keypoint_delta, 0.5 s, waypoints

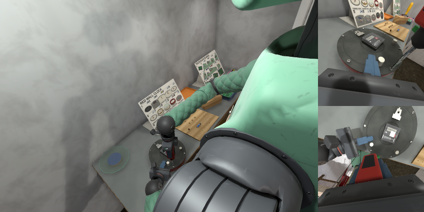R -48 695 491, -1 100 0, 22 0 98, 42. L -105 835 513, 20 40 90, 98 0 -22, 0. Base. Camera 888, -10 60 79, 99 16 0

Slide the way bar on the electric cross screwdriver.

R500503501502501510498501490 L501507501499506497499506497 B500500500
